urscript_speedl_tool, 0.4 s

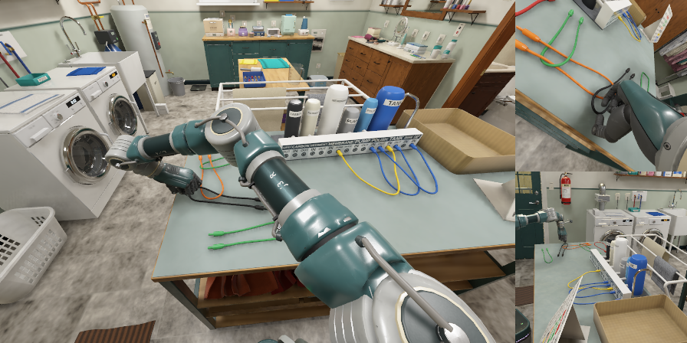R -239 494 423, -1 100 0, 98 1 21, 8, tips 17 30 105, 18 63 106, 6 43 73, -10 40 65, -22 39 58. Base. Head -36 43. Camera 1379, 0 68 73, 100 0 0

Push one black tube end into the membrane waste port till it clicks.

speedl(in_tool([0.004, 0.002, 0.060, -0.01, 0.01, -0.02]), a=5)
rq_move(221)
set_thumb([0.000, -0.008, 0.005])
set_index([-0.002, 0.010, 0.005])
set_middle([0.000, 0.000, 0.000])
set_ring([0.000, 0.000, 0.002])
set_little([0.001, 0.000, 0.004])
set_base([0.000, 0.000, 0.000])
set_head([0.00, 0.00])
